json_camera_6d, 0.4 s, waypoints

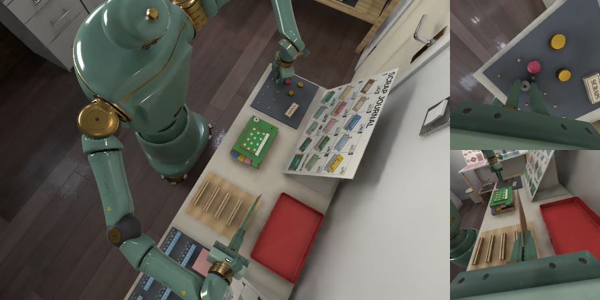R 49 261 755, 43 -56 71, 87 47 -16, 2. L 235 -305 1047, 1 31 95, 17 94 -31, 19. Base. Camera 920, 0 -31 -95
{"right": {"position": [0.049, 0.261, 0.755], "rotation": [0.246, -0.681, -0.690, 0.868, 0.472, -0.156], "gripper": 0.002}, "left": {"position": [0.235, -0.305, 1.047], "rotation": [0.986, -0.161, 0.046, 0.167, 0.936, -0.309], "gripper": 0.019}, "base": [0.000, 0.000, 0.000]}

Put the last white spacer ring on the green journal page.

{"right": {"position": [0.043, 0.223, 0.719], "rotation": [0.371, -0.573, -0.731, 0.829, 0.559, -0.018], "gripper": 0.000}, "left": {"position": [0.224, -0.266, 0.989], "rotation": [0.930, -0.351, 0.109, 0.368, 0.885, -0.285], "gripper": 0.011}, "base": [0.000, 0.000, 0.000]}
